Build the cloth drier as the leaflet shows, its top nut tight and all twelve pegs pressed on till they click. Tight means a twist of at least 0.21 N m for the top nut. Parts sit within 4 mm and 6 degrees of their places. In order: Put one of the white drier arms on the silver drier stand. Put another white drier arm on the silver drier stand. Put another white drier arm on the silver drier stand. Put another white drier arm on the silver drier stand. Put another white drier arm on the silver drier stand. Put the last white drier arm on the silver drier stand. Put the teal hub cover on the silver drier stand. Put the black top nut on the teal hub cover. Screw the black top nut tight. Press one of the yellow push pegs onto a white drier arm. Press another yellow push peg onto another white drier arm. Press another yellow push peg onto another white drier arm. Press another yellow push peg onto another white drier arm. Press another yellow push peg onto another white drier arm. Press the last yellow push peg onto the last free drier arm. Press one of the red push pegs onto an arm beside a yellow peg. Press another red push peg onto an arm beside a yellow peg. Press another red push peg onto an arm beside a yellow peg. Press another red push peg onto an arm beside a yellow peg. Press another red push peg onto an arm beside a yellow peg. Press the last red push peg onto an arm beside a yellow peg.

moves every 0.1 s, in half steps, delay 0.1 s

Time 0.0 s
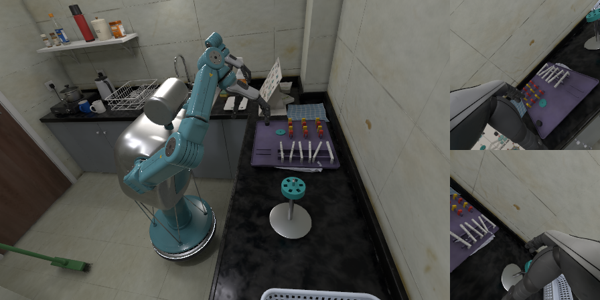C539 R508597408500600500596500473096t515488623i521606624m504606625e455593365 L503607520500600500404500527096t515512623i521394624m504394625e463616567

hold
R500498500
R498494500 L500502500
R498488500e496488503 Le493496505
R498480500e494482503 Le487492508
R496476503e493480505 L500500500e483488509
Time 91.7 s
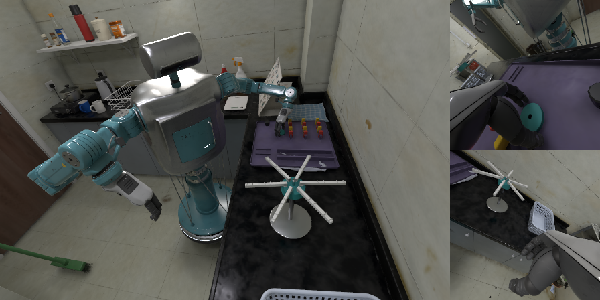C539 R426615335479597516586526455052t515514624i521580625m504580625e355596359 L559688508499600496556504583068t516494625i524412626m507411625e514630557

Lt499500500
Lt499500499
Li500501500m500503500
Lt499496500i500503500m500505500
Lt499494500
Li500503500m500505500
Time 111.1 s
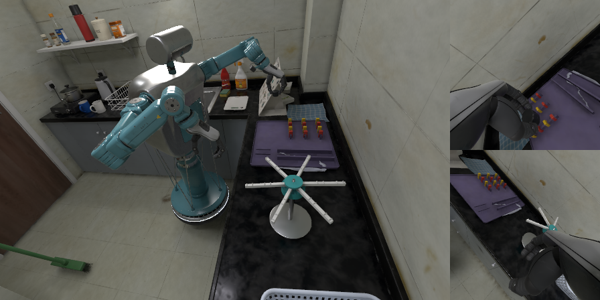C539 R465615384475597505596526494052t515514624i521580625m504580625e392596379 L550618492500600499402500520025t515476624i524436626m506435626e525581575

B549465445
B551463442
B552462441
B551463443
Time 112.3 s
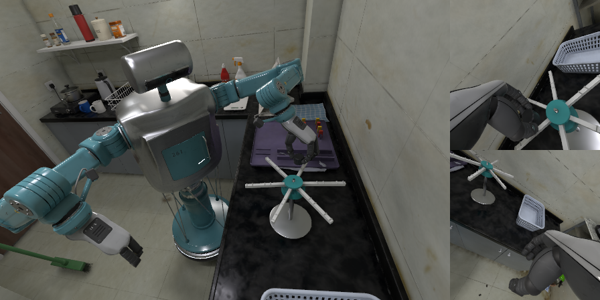C539 R420616306479597516586526455052t515514624i521580625m504580625e350596330 L542618371500600500419500558025t515476624i524436626m506435626e553581452

hold
hold
hold
hold
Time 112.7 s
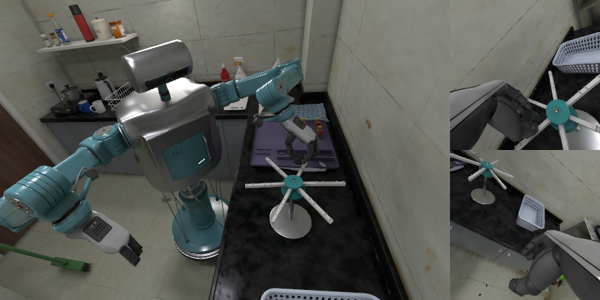C539 R421615307479597515586526456052t515514624i521580625m504580625e350596330 L542618372500600499418500558025t515476624i524436626m506435626e553581453

hold
L488500480
L475502457500498500500
L473512453
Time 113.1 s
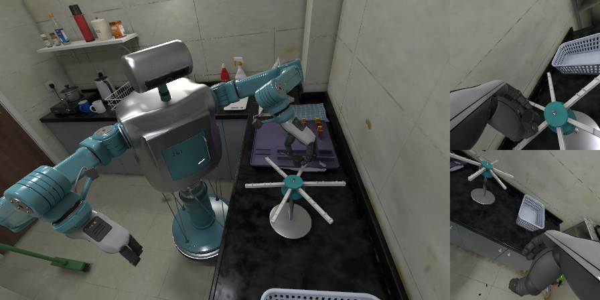C539 R421615307479597515586526456052t515514624i521580625m504580625e350596330 L540618369499600499418500558025t515476624i524436626m506435626e553580451

L477522464501498498500
L486524479
L493520489
L498512496
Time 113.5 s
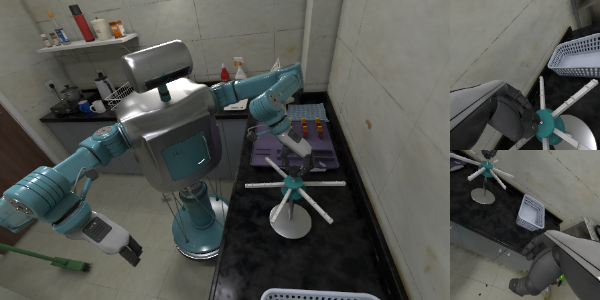C539 R421615307479597515586526456052t515514624i521580625m504580625e350596330 L536622362500600500418500557025t515476624i524436626m506435626e550581441

hold
L500500500
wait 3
Lt499494499i500504499
L499498502
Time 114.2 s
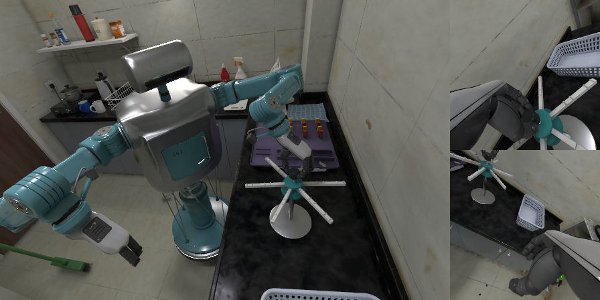C539 R421615307479597515586526456052t515514624i521580625m504580625e350596330 L536624362500600500418500557025t515476624i524436626m506435626e550581441

hold
hold
hold
L501510498
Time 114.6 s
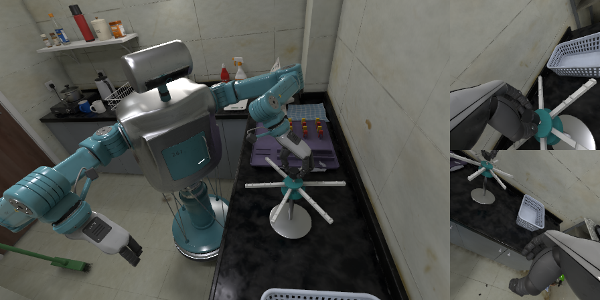C539 R421615307479597515586526456052t515514624i521580625m504580625e350596330 L536623362500600500418500557025t514476624i524436626m506435626e550581441

L502518497t502494499
L502518497
L501516498
L499514502
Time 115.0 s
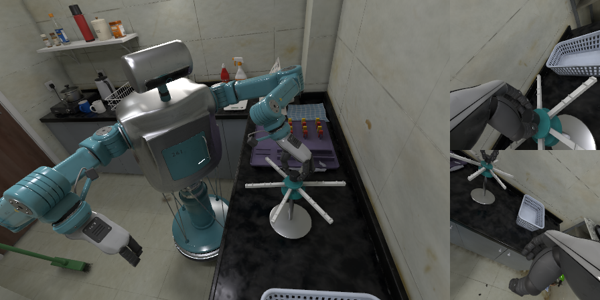C539 R421615307479597515586526456052t515514624i521580625m504580625e350596330 L536626361500600500418500557025t515476624i524436626m506435626e550583440

L499510502
hold
hold
hold
L500502500500536500500t501490498i499506498m500504498e510504529
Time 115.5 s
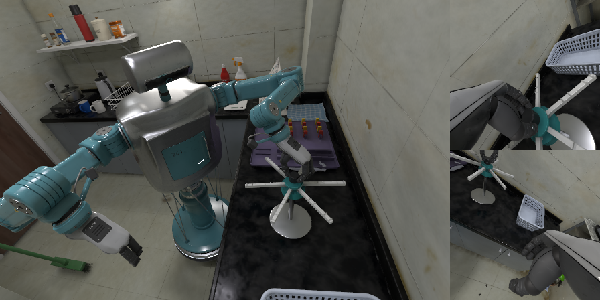C539 R421615307479597515586526456052t515514624i521580625m504580625e350596330 L536628362500600500418500557025t515476624i524436626m506435626e551584440

L500502500500572500500t501489498i499507498
L500500500499588502500t501488497m500505498
L500500500499584502500t501491498i499505499m500503499e515518552
L499502502500554500500t500497500i499502500m500501500
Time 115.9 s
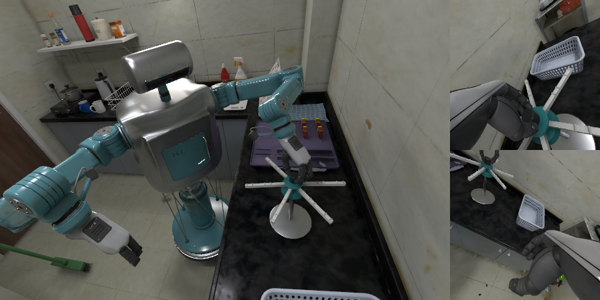C539 R421615307479597515586526456052t515514624i521580625m504580625e350597330 L536628362500600500456500590024t516475624i525437626m506436625e554587452

L498504503500516500500t500501500i500499500m500499500
L498504503502462501500t499502500i500499500m500499500
L499504502502414501500t499503500i500498500m500498500
L500502500500388500500t500503500i500498500m500498500e474470423
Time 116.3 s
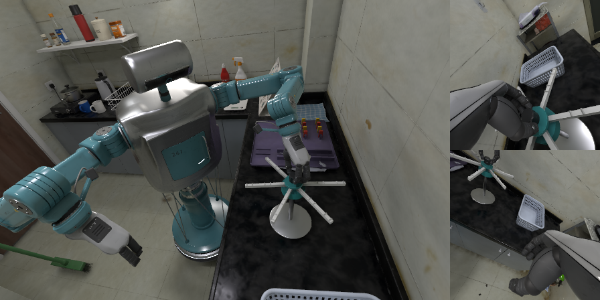C539 R421615307479597515586526455052t515514624i521580625m504580625e350596330 L536629362500600500460500591027t516476624i525435626m506434625e554587452

L500500500498384499500t500506500i499494499m500494499
L500498500500384497500t500503500i499492499m500493499e455472406
L497500500501384498500t500501500i499494500m500495500e441446410
L498500499501384498500i500497500e422424418
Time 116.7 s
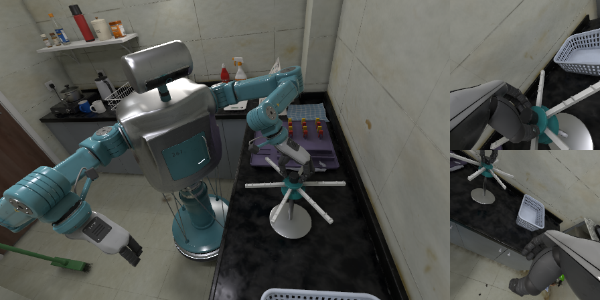C539 R421615307479597515586526455052t515514624i521580625m504580625e350596330 L536629362499600500405499532037t515481624i524429625m506428625e548582434

L500498500501384498500t500495500i500503500m500502500e413424426
L502496501500386497500t500494500i500506500m500505500e418454430
L501494498500394497500m500505500
L500496500501434498500t500495500i500505500m500505500
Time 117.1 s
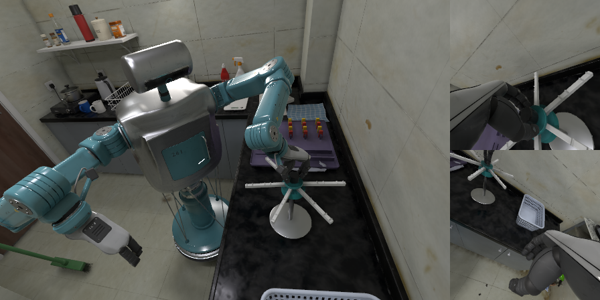C539 R420615307479597515586526456052t515514624i521580625m504580625e350596330 L536629362500600499419500441032t516476624i524430626m506429625e528569415

L500502500503486500500t500496500i500506500m500505500e490504490
L500502500500544500500t499496500i500501500m500505500
L499500502500588500500t500499500i500501500m500501500
L500500500500608500500t500495499i499503499m500501499e542470566
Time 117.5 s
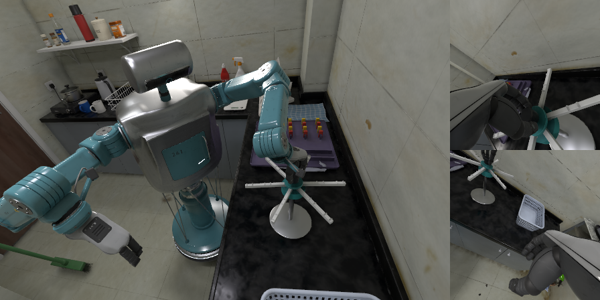C539 R421615307479597515586526456052t515514624i521580625m504580625e350596330 L536629362500600500423500436026t516474625i524433626m506433626e528569415

L500502500500612500500t500491497i499506498m500503498
L500500500499612502500t500489497i499506498m500504498
L500500500499612502500
L500500500500612500500i499506499m500505499
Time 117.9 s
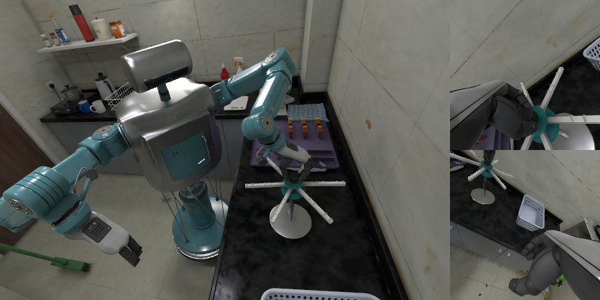C539 R420615307479597515586526456052t515514624i521580625m504580625e350596330 L536629362500600500401500513025t516473624i524434625m506433625e539565431

L500498500500610500500
L500498500500608500500e539534582
L500500500499602502500t500492498i500505499m500504499
L500500500499570502500t500497499i500502499m500501499
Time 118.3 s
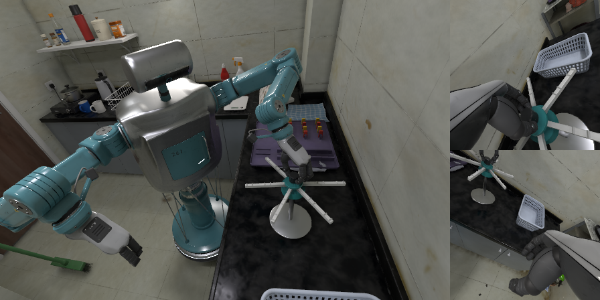C539 R421615307479597515586526456052t515514624i521580625m504580625e350596330 L536629362501600500443500582024t516473624i523434626m506433625e549571450

Lt500501500i500499500m500499500
L498500499502468501500t500501500i500498500m500498500e498502483
L500500500502420501500t500501500i500498500m500498500
L500500500500394500500t500502500i500497500m500498500
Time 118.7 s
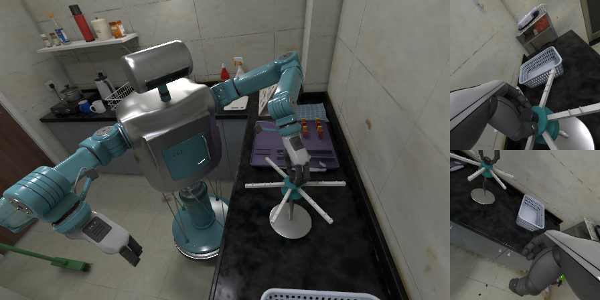C539 R421615307479597515586526455052t515514624i521580625m504580625e350597330 L535629362500600500461500592027t516475624i524433626m506432625e551575453

L501500498501386498500t500505500i500494500m500495500e457464410
L501500498501386498500m500496500
L500498500501386498500e441472407
L500500500501386498500
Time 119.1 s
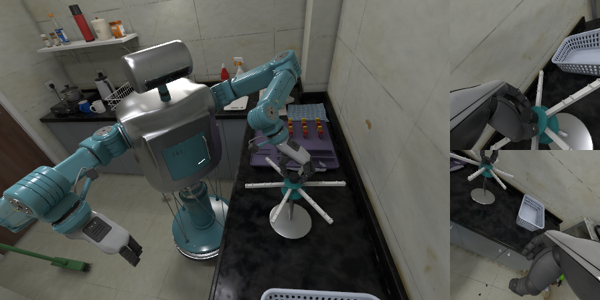C539 R421615307479597515586526455052t515514624i521580625m504580625e350596330 L536629362499600500407499536036t516478624i524428626m506427625e544569437

L500498500502386497500t500497500i500503500m500502500e439496416
L499502502502386497500t500494500i500506500m500505500e436498423
L499500502501388498500i500506500e441508430
L498500499500424500500t500495500i500506500m500505500
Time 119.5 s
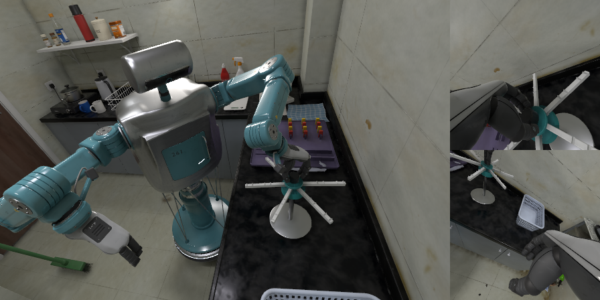C539 R421615307479597515586526455052t515514624i521580625m504580625e350596330 L536629362500600500412500453033t516477624i524429626m506428625e531567419

L500500500500474500500t500499500i500506500m500505500
L500500500501534498500i500502500m500501500
L500500500500582500500t500495499i499503499m500501499e522466543
L500500500500606500500t500490497i499504498m500502498
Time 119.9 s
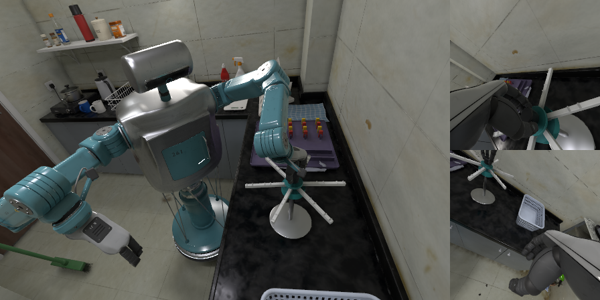C539 R421615307479597515586526456052t515514624i521580625m504580625e350596330 L536629362500600500425500434027t516475625i524434626m506433626e528568415

L500500500500612500500t500489497i499505498m500504498
L500498500500612500500i499506499m500504499
L500498500499612502500
L500498500499610502500
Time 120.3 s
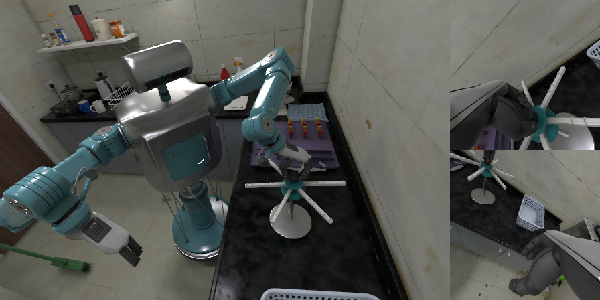C539 R421615307479597515586526456052t515514624i521580625m504580625e350596330 L536629362500600501400500510024t516473624i524433625m506433625e537563430

L500498500499610502500
L500500500500610500500e544534586
L500500500500606500500
L500498500499574502500
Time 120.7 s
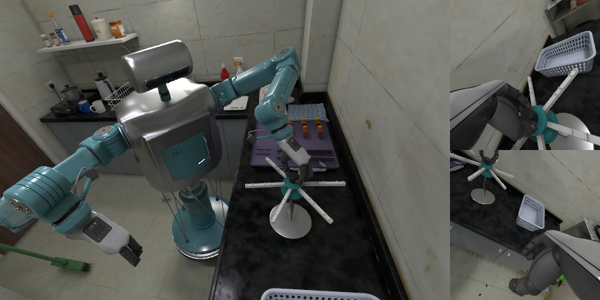C539 R421615307479597515586526456052t515514624i521580625m504580625e350596330 L536629362500600501440500580024t516473624i523434626m506433625e548570449

L501498498497532500500
hold
hold
L500498500502504501500t499491498
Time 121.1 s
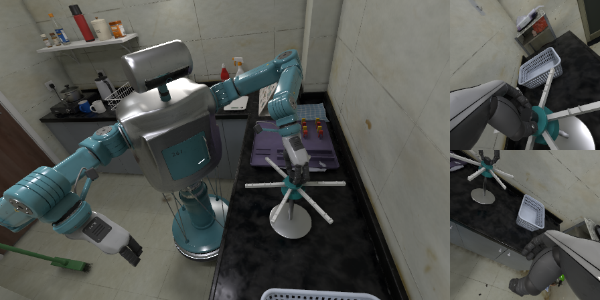C539 R421615307479597515586526456052t515514624i521580625m504580625e350596330 L536629362501600499469501595024t516473624i523434626m506434625e551574455

L500498500502500501500t500496499i500502499m500501499
L500500500502462501500t500501500i500499500m500499500e496500479
L500500500500420500500t500501500
L498500499500396500500t500502500i500498500m500498500
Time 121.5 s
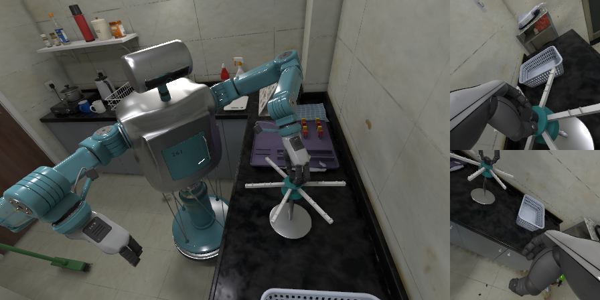C539 R421615307479597515586526455052t515514624i521580625m504580625e350596330 L536629362500600500460499592026t515474624i524434626m506433625e551574453

L500500500501390498500t501502500i500498500m500498500e459466414
L500500500501386498500t500504500i500496500m500496500
L500500500501386498500i500494500m500496500e439472406
L500502500501386498500
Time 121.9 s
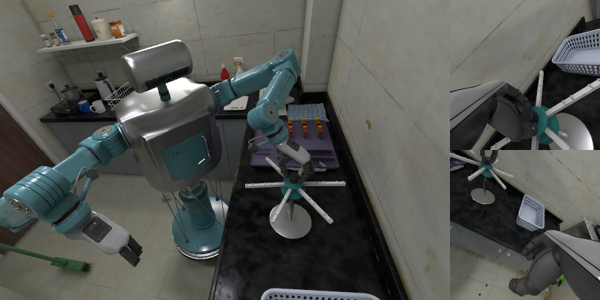C539 R421615307479597515586526455052t515514624i521580625m504580625e350596330 L536629362499600500406499535031t516477624i524431626m506430625e544568437

L500500500501386498500t500498500i500504499m500501500e442502416
L499502502503386500500t500495500i500507499m500504500e438504423
L499500502503390500500
L497500500501426498500t500496500i500504500m500504500e465516457
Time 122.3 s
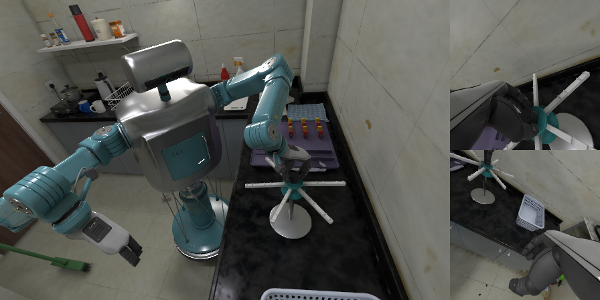C539 R421615307479597515586526455052t515514624i521580625m504580625e350596330 L536629362499600500412499453032t516477624i524431625m506429625e531567419

Lt500499500i500499500m500504500
L500500500500532500500t500502500m500504500
L500500500500582500500t500499500i500501500m501500500
L500500500500608500500t500494499i499504499m500501499e540468565
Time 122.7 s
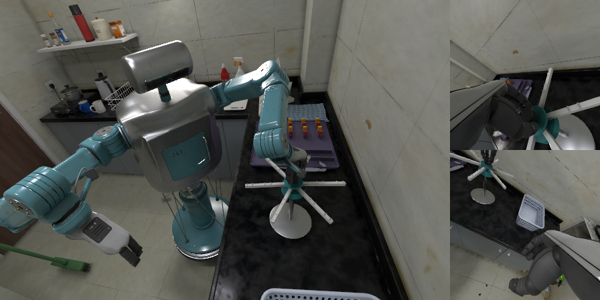C539 R421615307479597515586526456052t515514624i521580625m504580625e350597330 L536629362500600500425500434028t516475624i524432625m506433625e527568415

L500500500499612502500t500490498i499506499m500503498
L500500500499612502500t500490498
L500498500500612500500i500505499m500505499
L500498500500610500500
